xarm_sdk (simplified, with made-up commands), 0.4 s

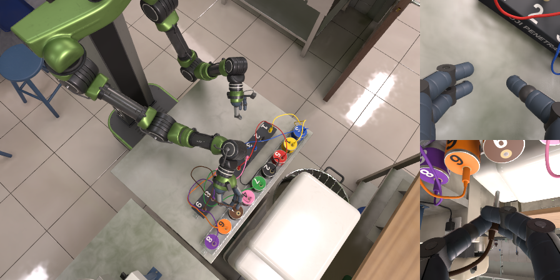R 831 -190 188, 65 -33 -68, 39 92 -6, 0, tips 0 -7 143, 12 -1 143, -12 14 147. L 586 185 93, 35 -2 -93, 41 -89 18, 36, tips 0 27 145, 12 -26 147, -12 -26 147. Base. Camera 855 -362 1369, -21 26 -94, 76 65 1
right.set_servo_cartesian([831.0, -189.5, 188.2, -174.7, 46.8, 160.8])
right.set_gripper_position(0)
right.move_thumb(0.0, -6.7, 143.4)
right.move_index(11.5, -0.6, 142.9)
right.move_middle(-11.5, 14.0, 147.4)
left.set_servo_cartesian([586.5, 185.5, 93.3, 169.3, -17.9, 28.3])
left.set_gripper_position(244)
left.move_thumb(0.0, 27.2, 145.3)
left.move_index(11.5, -26.0, 146.7)
left.move_middle(-11.5, -26.3, 146.6)
base.move(0.0, 0.0, 0.0)

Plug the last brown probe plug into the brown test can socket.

right.set_servo_cartesian([841.1, -186.2, 135.2, -165.5, 35.5, 174.5])
right.set_gripper_position(2)
right.move_thumb(0.0, 10.7, 133.6)
right.move_index(11.5, -8.1, 139.0)
right.move_middle(-11.5, -6.9, 137.9)
left.set_servo_cartesian([586.4, 185.4, 93.3, 169.3, -17.9, 28.2])
left.set_gripper_position(245)
left.move_index(11.5, -25.9, 146.8)
left.move_middle(-11.5, -26.2, 147.0)
